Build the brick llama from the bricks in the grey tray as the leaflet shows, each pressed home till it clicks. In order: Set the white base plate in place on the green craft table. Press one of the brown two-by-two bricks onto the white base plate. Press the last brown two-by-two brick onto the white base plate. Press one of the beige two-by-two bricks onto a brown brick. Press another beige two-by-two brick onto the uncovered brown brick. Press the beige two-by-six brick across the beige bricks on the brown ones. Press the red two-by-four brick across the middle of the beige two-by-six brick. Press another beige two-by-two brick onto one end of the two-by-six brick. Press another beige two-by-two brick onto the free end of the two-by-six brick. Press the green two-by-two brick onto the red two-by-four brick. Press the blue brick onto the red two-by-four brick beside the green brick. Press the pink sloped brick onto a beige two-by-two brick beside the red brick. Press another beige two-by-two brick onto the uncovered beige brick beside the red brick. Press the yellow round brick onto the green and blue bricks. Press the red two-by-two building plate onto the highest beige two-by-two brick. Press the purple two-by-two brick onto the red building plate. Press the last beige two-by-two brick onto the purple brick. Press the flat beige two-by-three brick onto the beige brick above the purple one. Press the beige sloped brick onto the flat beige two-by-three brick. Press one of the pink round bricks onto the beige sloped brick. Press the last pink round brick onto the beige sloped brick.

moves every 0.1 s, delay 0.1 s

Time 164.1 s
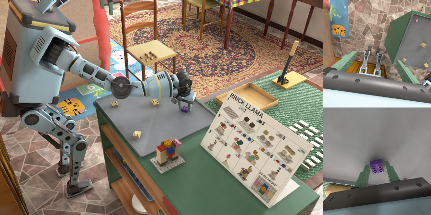C539 R535762565509598517410500544041e454707539 L424663668500600499554499416110e374643716

R500500500500500500460
hold
hold
hold
R500490500
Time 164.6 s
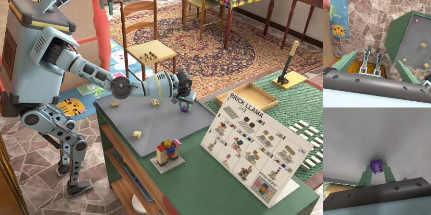C539 R535762565509598517410500544030e454707539 L424663668500600499554499416110e374643716

R499480498
R496472489500502500500
R493470478500504500500
R489474466500506500500e490491465
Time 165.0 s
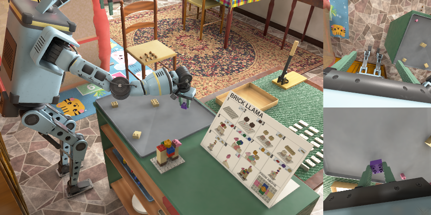C539 R533751560509598516412501547030e453705532 L424663668500600499554499416110e374643716

R486480458500507500500
R484484454500507500500
R484485454500507500500
R484486453500508501500
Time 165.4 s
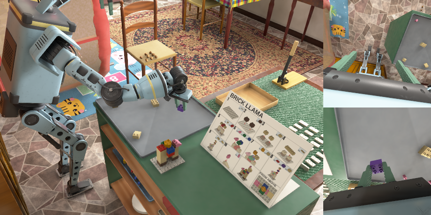C539 R526743541512598515417501556030e445701515 L424663667500600499554499416110e374643716

R484486453500508501500
R484487453500507500500
R485487455500507500500e479469468
R487488462500506500500e482468474
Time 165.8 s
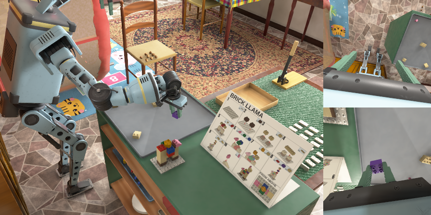C539 R519737520513598514425501566030e436691500 L424663667500600499554499416110e374643716

R490489469500505500500e486484484
R490492471500505500500e489500490
R489491466500505500500e487509492
R486489460500506500500
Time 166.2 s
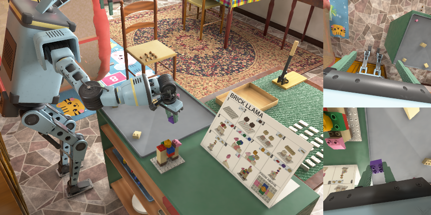C539 R514733506514598513430501571030e430689495 L424663668500600499554499416110e374643716

R484488455499508501500
R484488453499508501500
R484490452500508500500
R484494452500508500500
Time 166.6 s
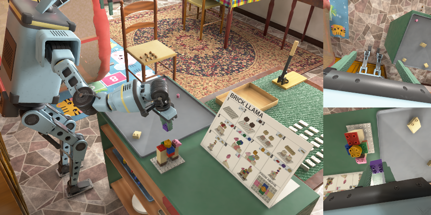C539 R508728489515598512437501578030e426692493 L424663668500600499554499416110e374643716

R485500455499507500500
R487505461499506500500
R491511472499505500500
R496515486
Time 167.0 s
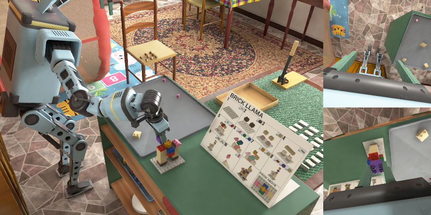C539 R501729470517598510446501584030e422695492 L424663667500600499554499416110e374643716

R499512496
R500506500
hold
hold
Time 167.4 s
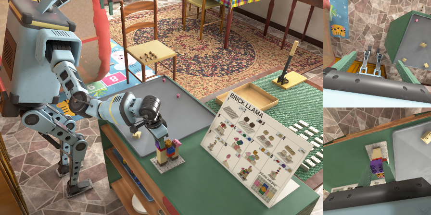C539 R501733469517598509446501584030e422696492 L424663668500600499554499416110e374643716

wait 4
R503501502501500501500
R505503505
R503504504
R501504502
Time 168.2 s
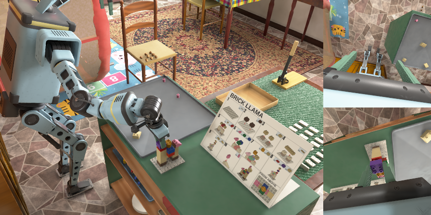C539 R502733470516598510446500584030e423695492 L424663667500600499554499416110e374643716

R500503500
R500503500
R500504500
R500505500
